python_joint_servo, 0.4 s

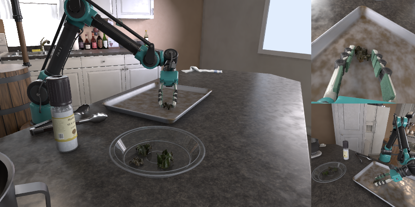R joints -21 29 125 -50 95 -86, 858 3 27, 19 -74 -64, -97 -25 0, 44. Camera 1133 -867 338, -34 88 -33, 93 35 0
arm.servo_j([-0.370, 0.512, 2.182, -0.872, 1.660, -1.494])
arm.gripper.move(0.044)

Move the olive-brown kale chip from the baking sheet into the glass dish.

arm.servo_j([-0.373, 0.511, 2.180, -0.872, 1.662, -1.492])
